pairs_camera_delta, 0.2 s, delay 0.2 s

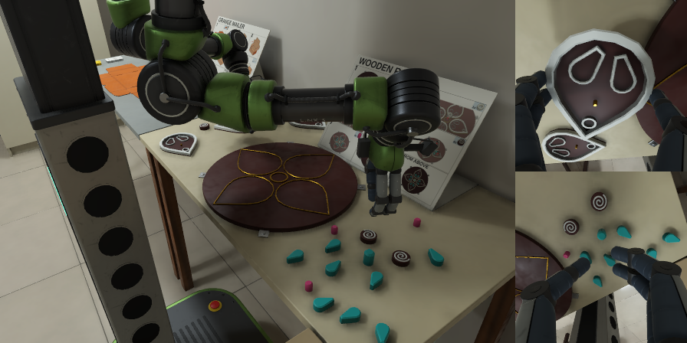R 222 56 718, 5 84 53, 6 53 -85, 25, tips 0 -22 145, 12 20 146, -12 21 147. L -44 -167 1251, 5 84 53, 34 49 -80, 119, tips 0 68 146, 12 -69 147, -12 -67 147. Base. Camera 598, -5 -85 -53

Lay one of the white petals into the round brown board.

R: position x=+0 y=+0 z=+0 thumb thumb_x=+0 thumb_y=+0 thumb_z=+0 index index_x=+0 index_y=-1 index_z=+0 middle middle_x=+0 middle_y=+0 middle_z=+1 | L: position x=+28 y=+55 z=-96 rotation rx=+2.5 ry=+36.6 rz=+23.1 grip=-15 thumb thumb_x=+0 thumb_y=-15 thumb_z=+3 index index_x=+0 index_y=+14 index_z=+3 middle middle_x=+0 middle_y=+11 middle_z=+2 | base forward=+0 left=+0 turn_left=+0.0
